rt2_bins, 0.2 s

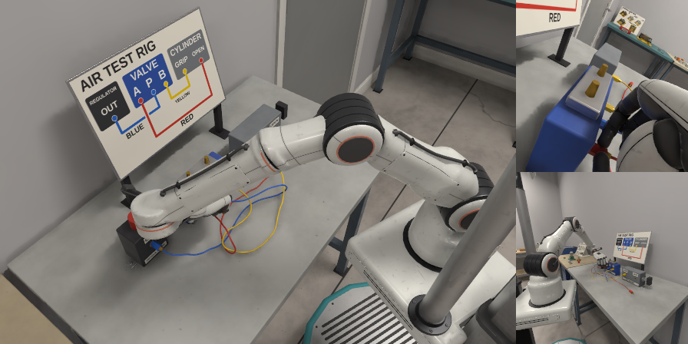R 464 444 54, 23 -12 -97, 36 -91 20, 0, tips 23 51 154, 27 79 157, 9 64 90, -15 61 80, -31 59 73. Base. Camera -209 670 957, 58 -34 -74, -51 -86 0

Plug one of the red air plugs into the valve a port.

0 132 130 128 128 128 128 255 128 128 128 128 128 128 128 128 128 128 128 128 128 128 127 128 128 128
